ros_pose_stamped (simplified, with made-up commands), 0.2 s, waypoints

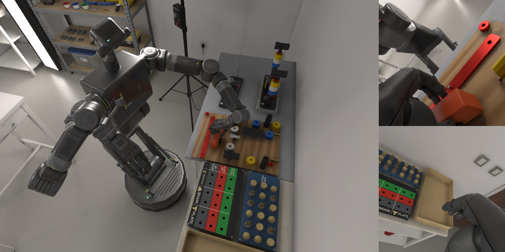R 382 -308 449, 0 0 -100, 100 0 0, 96, tips 15 -12 123, 21 106 124, 4 106 125, -13 107 122, -28 104 102. L 463 187 74, 1 -14 -99, 100 7 0, 28, tips 15 -25 124, 24 -68 125, 6 -68 125, -10 -41 57, -22 -41 52. Base. Camera 770 -511 1126, -36 50 -79, 84 54 -5
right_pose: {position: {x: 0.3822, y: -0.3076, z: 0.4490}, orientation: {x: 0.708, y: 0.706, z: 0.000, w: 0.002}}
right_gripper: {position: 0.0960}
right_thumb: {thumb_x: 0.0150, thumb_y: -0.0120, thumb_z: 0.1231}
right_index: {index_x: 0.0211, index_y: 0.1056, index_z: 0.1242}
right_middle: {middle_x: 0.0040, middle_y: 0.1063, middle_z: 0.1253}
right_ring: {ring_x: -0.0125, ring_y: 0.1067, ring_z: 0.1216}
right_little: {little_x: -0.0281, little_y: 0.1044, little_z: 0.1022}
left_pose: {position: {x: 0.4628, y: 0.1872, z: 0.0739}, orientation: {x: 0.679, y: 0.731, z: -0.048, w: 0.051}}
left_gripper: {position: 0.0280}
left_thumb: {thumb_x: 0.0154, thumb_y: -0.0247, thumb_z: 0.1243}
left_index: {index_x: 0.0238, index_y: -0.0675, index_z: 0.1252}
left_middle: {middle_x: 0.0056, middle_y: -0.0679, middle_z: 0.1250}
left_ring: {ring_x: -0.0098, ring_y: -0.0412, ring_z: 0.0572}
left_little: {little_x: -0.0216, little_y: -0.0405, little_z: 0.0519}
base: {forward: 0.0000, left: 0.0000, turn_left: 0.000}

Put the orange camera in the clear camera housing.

right_pose: {position: {x: 0.3820, y: -0.3074, z: 0.4491}, orientation: {x: 0.707, y: 0.707, z: 0.000, w: -0.001}}
left_pose: {position: {x: 0.4590, y: 0.2059, z: 0.1461}, orientation: {x: 0.622, y: 0.780, z: -0.043, w: 0.053}}
left_gripper: {position: 0.0137}
left_thumb: {thumb_x: 0.0184, thumb_y: -0.0550, thumb_z: 0.1134}
left_index: {index_x: 0.0217, index_y: -0.0524, index_z: 0.1202}
left_middle: {middle_x: 0.0056, middle_y: -0.0537, middle_z: 0.1194}
left_ring: {ring_x: -0.0098, ring_y: -0.0422, ring_z: 0.0562}
left_little: {little_x: -0.0213, little_y: -0.0407, little_z: 0.0519}
